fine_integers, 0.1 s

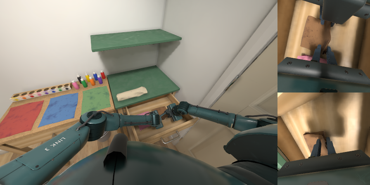R 448 -308 718, 37 6 -93, -91 -17 -38, 19. L 426 -220 717, 41 -39 -83, -91 -17 -37, 19. Base. Head -10 45. Camera 109 -14 1348, 70 -12 -71, -17 -98 0
44789,-30838,71795,-21725,18083,-3628,1912,42591,-22041,71655,22031,-20180,9245,1916,0,0,0,-1754,7869

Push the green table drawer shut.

44629,-30847,72109,-21721,18142,-3669,1912,42429,-22064,71970,22026,-20173,9225,1916,-23,1,-4,-1755,7853
